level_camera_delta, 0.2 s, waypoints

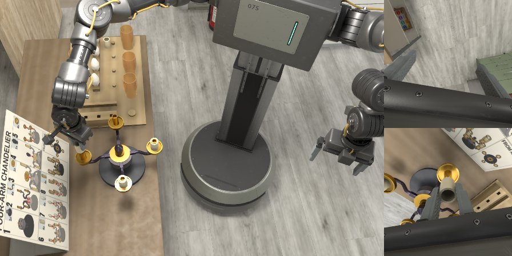R -303 1151 641, 0 100 0, -88 0 48, 28. L 448 924 479, 0 100 0, 94 0 -34, 110. Base. Camera 1369, 5 85 53, 100 -6 0

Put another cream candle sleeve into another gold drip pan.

R501505500500500500494 L500500500 B500500500
